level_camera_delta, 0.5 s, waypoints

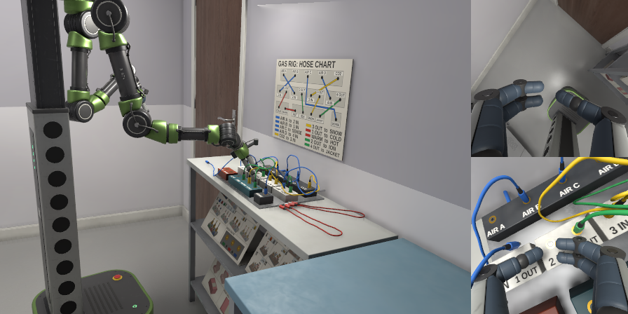R 104 437 1517, 59 80 12, 5 11 -99, 17, tips 0 -18 129, 12 17 130, -12 17 131. L -513 276 1957, -9 94 33, 87 24 -43, 16, tips 0 17 130, 12 -16 131, -12 -16 130. Base. Camera 1334, 1 24 97, 100 -3 0

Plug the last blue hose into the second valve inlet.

R492499490501500500483t500519488i500486493m500485493 L501500500500500500501t500500500i500501500m500501500 B500500500
